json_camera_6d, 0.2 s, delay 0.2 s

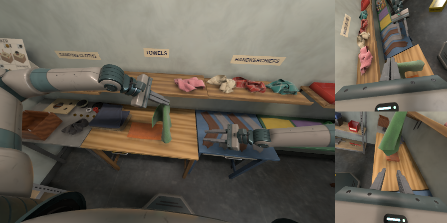R 233 146 671, -77 10 63, 30 -81 50, 41. L -7 -45 551, 69 25 68, -18 97 -18, 2. Base. Camera 1607, 0 -67 -74
{"right": {"position": [0.233, 0.146, 0.671], "rotation": [-0.563, -0.573, -0.596, 0.304, -0.814, 0.495], "gripper": 0.041}, "left": {"position": [-0.007, -0.045, 0.551], "rotation": [0.701, 0.002, -0.713, -0.182, 0.967, -0.176], "gripper": 0.002}, "base": [0.000, 0.000, 0.000]}

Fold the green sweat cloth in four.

{"right": {"position": [0.228, 0.165, 0.687], "rotation": [-0.529, -0.580, -0.619, 0.207, -0.796, 0.569], "gripper": 0.041}, "left": {"position": [-0.011, -0.032, 0.564], "rotation": [0.516, 0.138, -0.845, -0.425, 0.898, -0.113], "gripper": 0.000}, "base": [0.000, 0.000, 0.000]}
